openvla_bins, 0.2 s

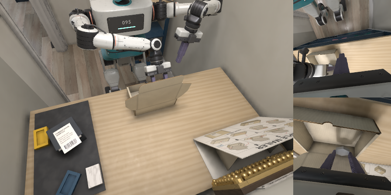R 82 -13 819, 18 94 29, 94 -25 23, 52. L 178 -209 849, -20 70 68, 93 -7 35, 0. Base. Camera 751, 6 -54 -84

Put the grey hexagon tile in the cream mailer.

127 138 144 128 128 128 84 128 128 128 128 128 128 0 128 128 128
